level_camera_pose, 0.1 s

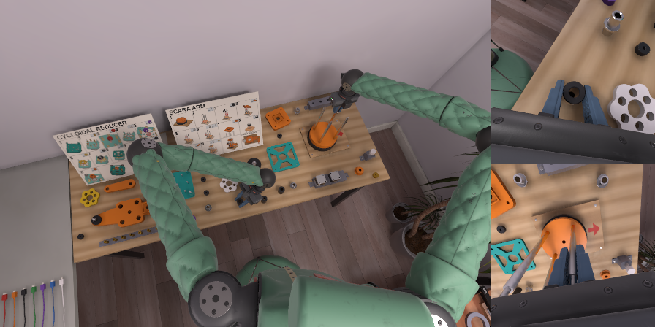R 417 1111 681, 0 100 0, 97 0 26, 12. L -33 1303 294, -55 77 -33, -50 0 86, 29. Base. Camera 1329, 0 94 35, 100 0 0
R604778420500600500597500526012 L492826324445577467450500586029 B500500500

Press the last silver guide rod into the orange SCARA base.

R604779420500600500597500526000 L492826324445577467450500586019
